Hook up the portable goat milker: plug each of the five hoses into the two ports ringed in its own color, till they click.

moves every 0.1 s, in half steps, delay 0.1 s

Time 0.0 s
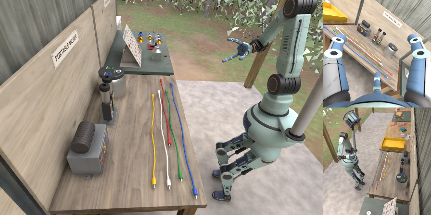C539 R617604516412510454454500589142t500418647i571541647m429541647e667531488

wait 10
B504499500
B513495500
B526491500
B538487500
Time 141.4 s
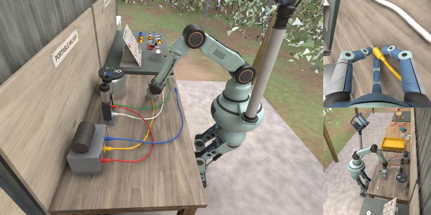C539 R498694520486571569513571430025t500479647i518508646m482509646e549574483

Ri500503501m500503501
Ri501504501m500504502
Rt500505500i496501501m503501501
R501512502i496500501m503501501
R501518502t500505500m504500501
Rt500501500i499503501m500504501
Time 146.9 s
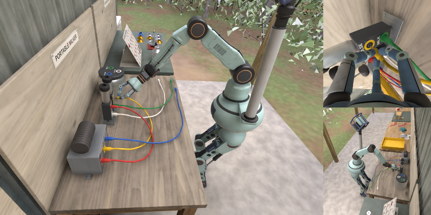C539 R453668472429556458570558459013t500487645i514505645m486506645e553567496

R490500494
R493500498i477496487
R494500500
Ri477496487
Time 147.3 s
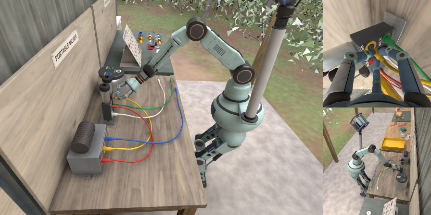C539 R451668471429556458570558459013t500487645i514505645m486506645e552568495

hold
hold
R494500500
R488500501
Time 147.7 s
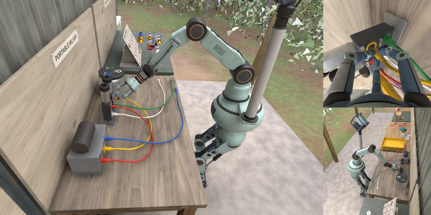C539 R450668471429556458570558459013t500487645i514506645m486506645e552568495

R487500499
R487500499m519492489
Rt500503499
hold
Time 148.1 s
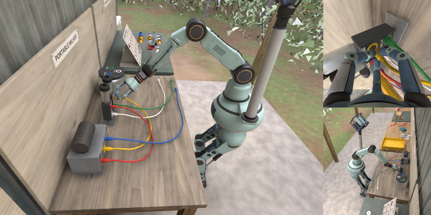C539 R449668471429556458570558459012t500489644i514508645m486507645e552569496

R493502498m520491488
hold
hold
R501502498499506511500t500502499i482493490m516493491
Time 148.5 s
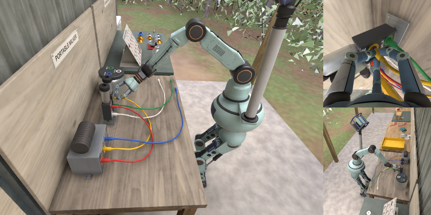C539 R448668471429556458570558459012t500489645i513507645m486507645e551569495

R503502497498512521500t500501500i493498497m507497497
R504502499498516523500t500499500i501501500m499501500
R504502499501516525500t500497500i502502500m498502500
R504502499501516525500t500495500i503503500m496503500
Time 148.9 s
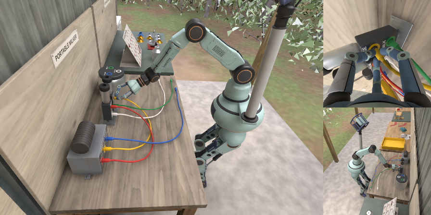C539 R449668471418545464558567453015t500488645i516508646m485507645e551570494

R504504499499516525500m496502500
R506504498499516525500m499501500
R506506498499516525500t500499500
R507508496499516525500t500496501i501501500m500501501
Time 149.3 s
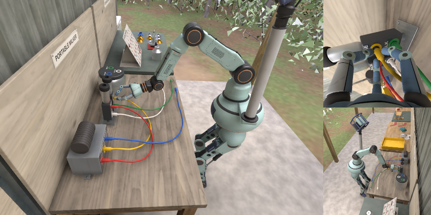C539 R449668471408529474539575447023t500483645i518510646m482509645e549574491

R507510496501514525500t500496501m499501501
R507510494501512518500t500496501
R505506496499508513500t500497501i501501501m499501501
Rm499501501
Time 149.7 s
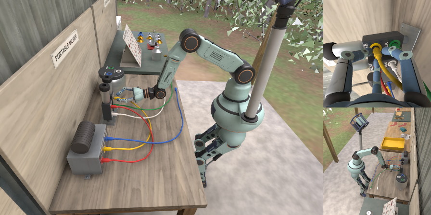C539 R451670470402514483521580444027t500479646i519511646m481510646e545581486

R500502500
Rt500499500m499501500
hold
hold
R499502498
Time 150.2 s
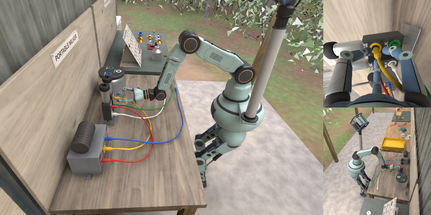C539 R451670470402512483520580443030t500477646i520512647m480511646e544582486

R498504499t500505500i495497500m504498500
hold
Rt500505500i495497500m504498500
Rt500505500i495497500m504498500
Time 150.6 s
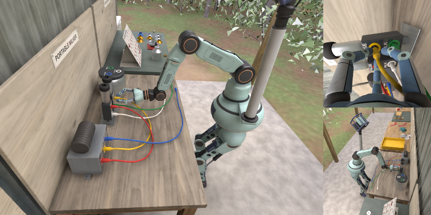C539 R450671470402512483520580443022t500481647i516510647m483510647e544583486

Rt500505500i495497500m504498500
Rt500503500i495497500m504498500
Rt500499500i499499499m504497500
Rt500513494i484490490m515491491
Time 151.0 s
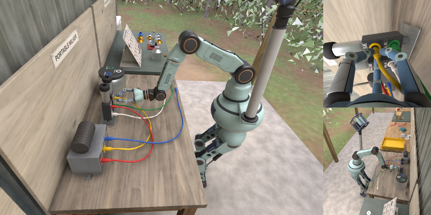C539 R451671470402512483520580443015t500484647i513508648m486508647e544583486

Rt500525485i470482476m529483478
Rt500534476i461478462m537479464
hold
Rt500531478m535478466
hold
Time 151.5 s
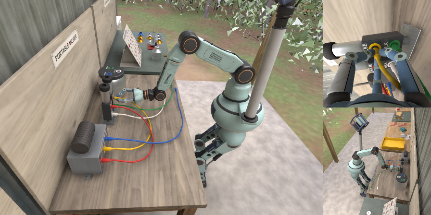C539 R450671470402512484519580443011t500487645i511507646m489508646e544583486

R502500499500500500500
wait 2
R498496501500498492500
R494494500500498485500
R487496499501498489500
R481498499
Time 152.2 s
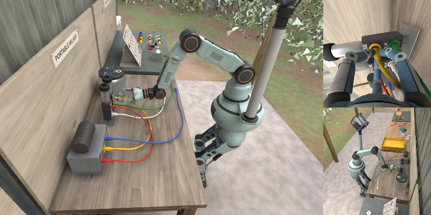C539 R450670470403517483524579443011t500487645i511507646m489508646e545580486

R475498499
R470500498
R468500496
R465500495
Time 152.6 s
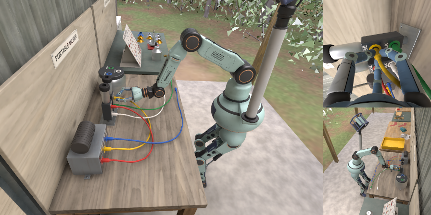C539 R449670470403519482526579444011t500488644i511508646m489509645e545580486

R465500495
hold
R483502499
R491502498
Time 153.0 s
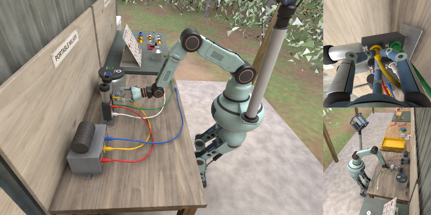C539 R448670470403519482526579444011t500488644i511508646m489509645e545580486

R491502498
R491502498
hold
hold
R496500499t500516491i478487485m520487486
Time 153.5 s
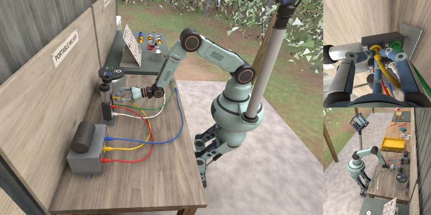C539 R448670470403519482525579444011t500488644i511508646m489509645e545580486

R500500500t500501500i499500500m501500500
R502500499t500498500i501501500m499501500
Rt500496500i503502500m497502500
R500502500t500491500i509504499m493503500
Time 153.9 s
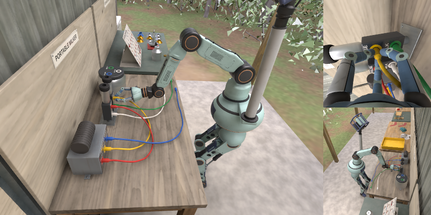C539 R448670470403519482525579444016t500485645i513509647m487510646e546580486

R503498503t500488501i510505499m491503500
R516486512t500492501i508503500m493502501
R529470521t500497501i503501501
R545456529m499500501
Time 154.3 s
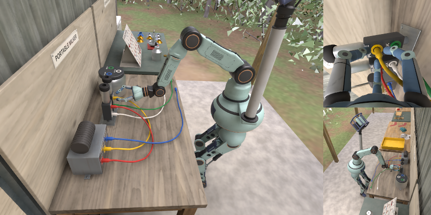C539 R451668472403519482525579444035t500475646i522513646m479513646e546578487

R557448532
R564446528
R566452519
R561460512
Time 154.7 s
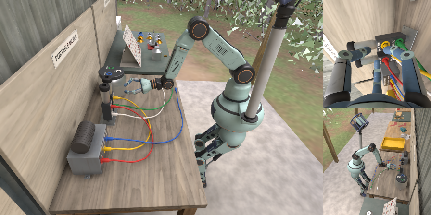C539 R463657478403519482526579444035t500475646i522513647m478513647e554566491

R549468505
R532478502
R516490500
R506498500
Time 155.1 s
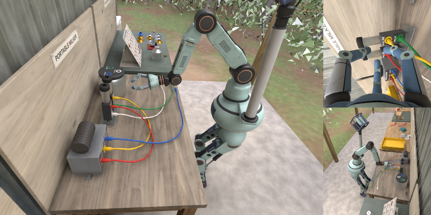C539 R473651480403519482525579444035t500475646i522513647m478513647e561557492

hold
hold
hold
B501498500
B503494500
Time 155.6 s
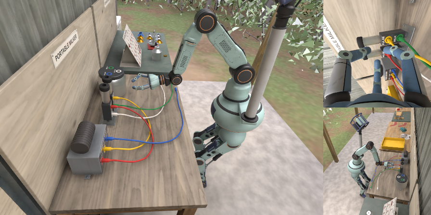C539 R473651480403519482525579444035t500475646i522513647m478513647e561557492

B507487500
B512480500
B516473500
B518469500
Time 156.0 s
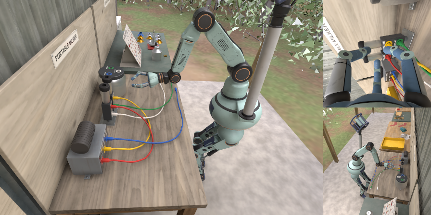C539 R471651486403519482525579444034t500475646i522513647m478513647e559557498

B519467500
B520467500
B519468500
B517471500
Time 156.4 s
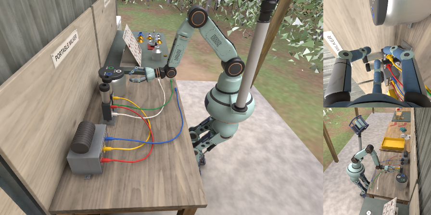C539 R465651503403519482525579444034t500475646i522513647m478513647e554557513

B515474500
R501498498 B512479500
B508486500
B504493500
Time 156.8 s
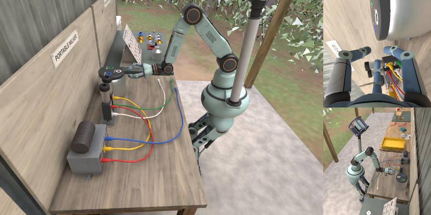C539 R461651515403519482526579444034t500475646i522513647m478513647e549557526

hold
hold
hold
hold
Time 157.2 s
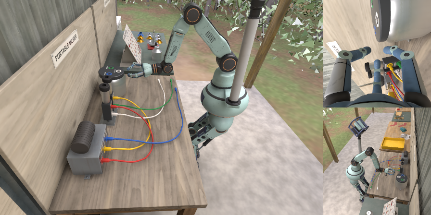C539 R461651515403519482526579444034t500475646i522513647m478513647e549557528

R504500501i498499500m501499500
R526496505t500501500i497498499m503498499
R552492508498500499500t500505499i492495497m507495497
R577494514488502487500t500501500i498498499m502498499
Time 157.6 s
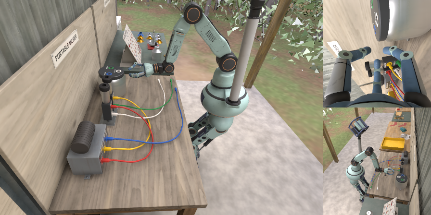C539 R465650516403519482526579444031t500476646i520512647m480512646e550556528

R590500517477502471500t500504499i494496498m506496498
R585506514468506459500t500501500i500500501m500500501
R574514513463510450500t500505498i495497498m505497498
R570518512464514446500t500501500i500500501m500500501
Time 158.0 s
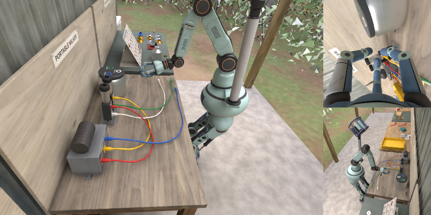C539 R483651519409538480540559430022t500479646i516509645m484509645e561546531

R572520511466520445500t500499501i503502501m497502501
R574520511472524445500
R576518512479528446500
R578518513487534446500m498501501
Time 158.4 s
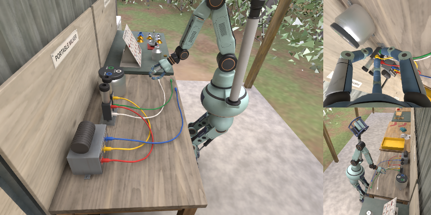C539 R497656522425563481545527415024t500479646i517510646m483510646e577536531

R578518512494536448500
R563514510501530460500
R546512508507524471500
R532510504505516480500
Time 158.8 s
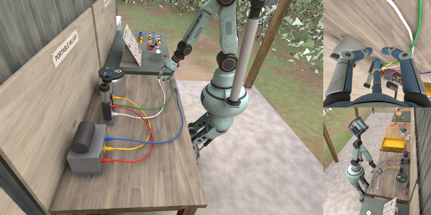C539 R515660525450586494526509404027t500479646i518511646m481511647e589531528

R516506500503506489500
R504502499
hold
hold
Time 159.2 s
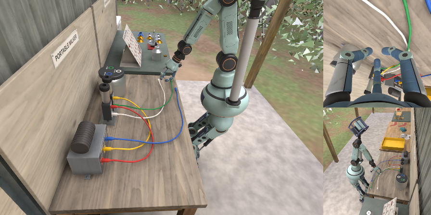C539 R518661526456590498523509403027t500479646i518511646m481511647e591531528

hold
R502500499
R507504496499502496500
R517508493499504490500
R523510494501506487500
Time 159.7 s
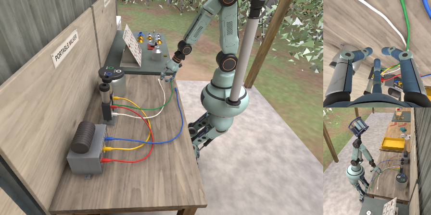C539 R520662525458591498522508403027t500479646i518511646m481511647e591531528

R526510497504510486500
R525508501509512487500
R519504507512512490500
R511502509509510495500
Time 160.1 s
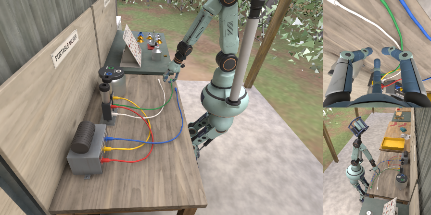C539 R525664525467594505516511402027t500479646i518511646m481511647e591531527

R506500507506506498500
hold
hold
hold
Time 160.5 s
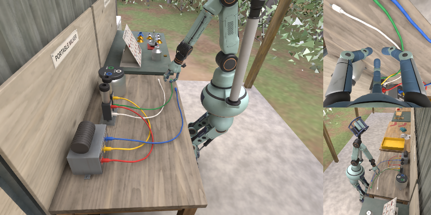C539 R526664527468594510512514402027t500479646i518511646m481511647e591530526

R521510502509510489500
R542520503523520479500
R552526502533520478500
R555530505542516480500
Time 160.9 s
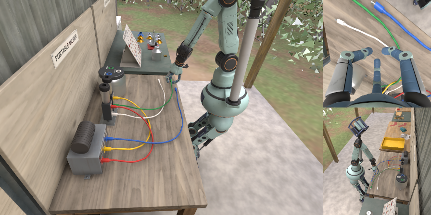C539 R533666528478595523505525403027t500479646i518511646m481511647e589531525

R553536510547512483500
R547542512550506486500
R535550515550502486500
R529558521544500488500
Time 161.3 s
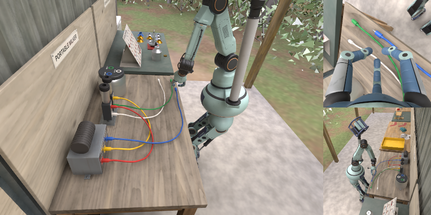C539 R544674531491582556503557418027t500479646i518511646m481511647e574538514

R517556522527500493500
R506548523512502497500
R502530516
R502512506500500500500
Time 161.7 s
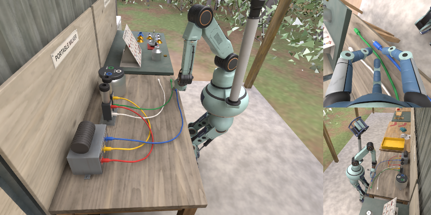C539 R546685536495571570505570429027t500479646i518511646m481511647e556554502

R500502500
hold
hold
R497508511
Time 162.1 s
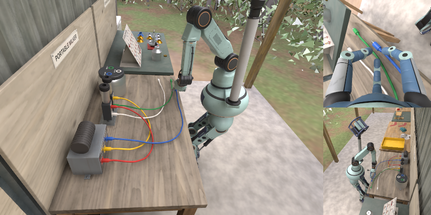C539 R547686536495571570505570429027t500479646i518511646m481511647e554555502

R496516522500498500500
R495520526500496500500
R496520524
R498522521
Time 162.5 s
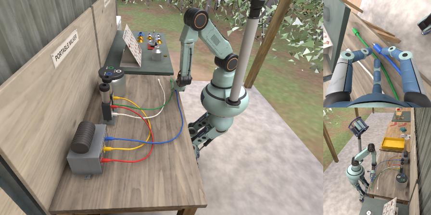C539 R546689540494571570506570429027t500479646i518511646m481511647e551558504

R497524519
R498520515
R500516506
R501512504
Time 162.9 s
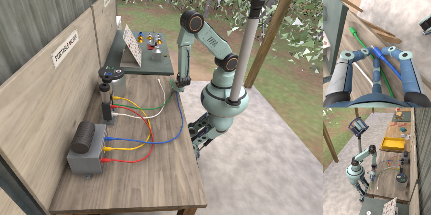C539 R545694544493571570506570429025t500479646i518511646m482508646e547562505

Rm500505501
hold
Ri500502501m499508502
Rt500504500i497500501m503504502
R502512506i497499501m503503502
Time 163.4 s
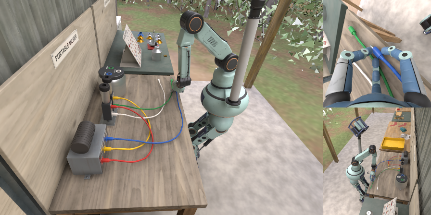C539 R545694544493571570506570429024t500479646i518509646m482506645e546563505

R502516506t500504500i496499500m504502501
Rt500504500i496500500m505503501
Rt500499500i498502501m506504501
R500500508i500504501m503506501
